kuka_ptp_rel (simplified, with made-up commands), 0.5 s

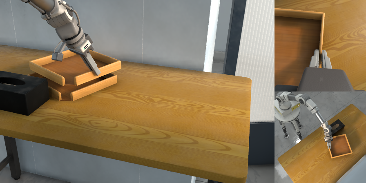R joints -19 59 -15 66 -11 33 48, 742 66 81, 45 -22 -86, -44 -90 0, 7. Torso joints 223. Camera -216 -377 537, 85 26 -45, 30 -95 1

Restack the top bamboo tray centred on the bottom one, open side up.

PTP_REL {A1 -1.79, A2 1.68, A3 -1.05, A4 0.60, A5 -0.05, A6 -1.46, A7 2.45}
GRIP(0.0)
